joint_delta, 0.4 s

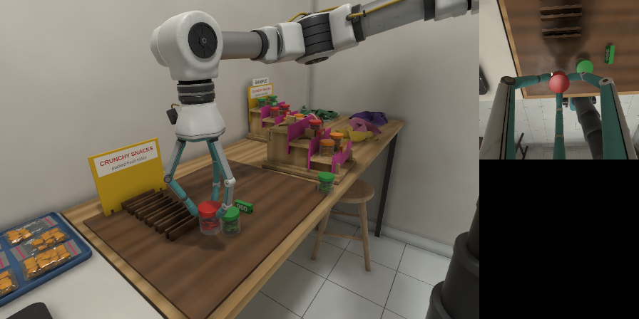R joints 77 -2 -88 78 -104 90 23, 430 197 110, 0 0 -100, -55 -84 0, 39, tips 0 -25 198, 22 13 199, -22 14 199. Torso joints 411. Base. Camera 103 471 370, 62 -70 -36, -76 -64 -6

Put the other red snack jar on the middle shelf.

R544625535628551546485485t500515496i480487493m520488493 B500500500
